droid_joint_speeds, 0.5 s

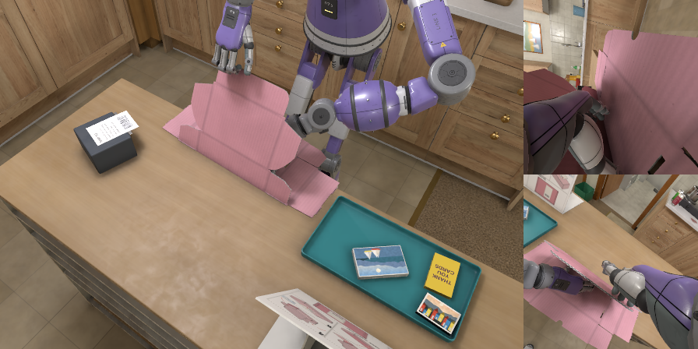R joints 110 29 -76 114 79 -100 82, 417 -28 246, -34 0 -94, 94 0 -34, 0, tips 64 95 79, 23 81 105, 5 83 112, -13 79 106. L joints 75 47 -89 104 27 -18 -20, 514 65 13, 71 -5 -70, 4 100 -4, 96, tips 14 9 123, 21 -109 123, 4 -106 126, -12 -107 122. Torso joints 481. Base. Camera 1086 476 864, -51 -35 -79, -56 83 0

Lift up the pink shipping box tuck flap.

[0.17, 0.42, -0.02, 0.38, 0.10, 0.06, -0.02, 1.00, 0.000, 0.000, 0.000, 0.000, 0.000, 0.000, 0.000, 0.003, -0.002, 0.000, 0.000, 0.000, 0.29, 0.02, -0.19, 0.06, 0.35, -0.05, -0.05, 0.06, -0.007, -0.004, 0.003, -0.008, 0.019, 0.006, 0.000, 0.011, -0.001, 0.000, 0.013, 0.000, -0.001, 0.000, 0.000, 0.000]
